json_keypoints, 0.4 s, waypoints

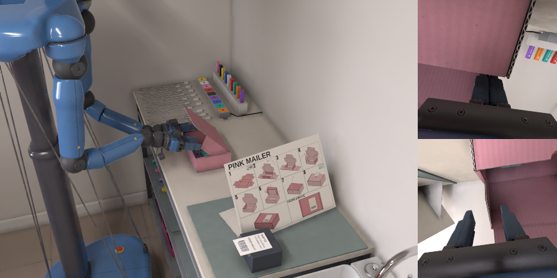R 503 -46 149, 94 12 -31, -14 99 -6, 47. L 517 169 108, 99 16 -4, -16 99 -2, 6. Base. Camera 333 -1697 1238, 11 83 -54, 99 -15 -2
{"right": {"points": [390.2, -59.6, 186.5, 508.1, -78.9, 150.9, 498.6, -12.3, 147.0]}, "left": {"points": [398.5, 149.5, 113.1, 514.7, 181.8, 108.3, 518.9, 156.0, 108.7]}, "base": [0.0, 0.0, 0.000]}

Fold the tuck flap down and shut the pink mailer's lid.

{"right": {"points": [347.4, -66.9, 261.8, 463.3, -89.2, 221.6, 444.9, -31.0, 193.0]}, "left": {"points": [398.2, 149.1, 112.9, 514.9, 178.5, 108.6, 518.2, 158.8, 108.9]}, "base": [-0.1, 0.1, 0.000]}
